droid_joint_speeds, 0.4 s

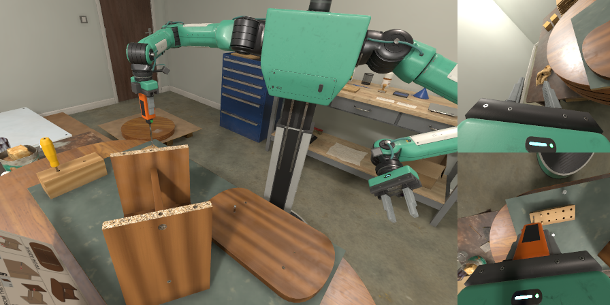R joints 109 106 -116 123 -98 87 -143, 341 -543 398, -1 0 -100, 32 95 0, 42. L joints 34 72 -84 134 -34 -75 -128, 482 342 352, 94 17 -29, -13 -61 -78, 40. Torso joints 812. Base. Camera 1054 76 772, -80 -29 -53, -38 92 6

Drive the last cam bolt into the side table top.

[0.02, 0.00, 0.12, 0.03, 0.07, 0.12, 0.02, 0.71, 0.00, 0.00, 0.00, 0.00, 0.00, 0.00, 0.00, 0.64, 0.000, 0.000, 0.000, 0.000]
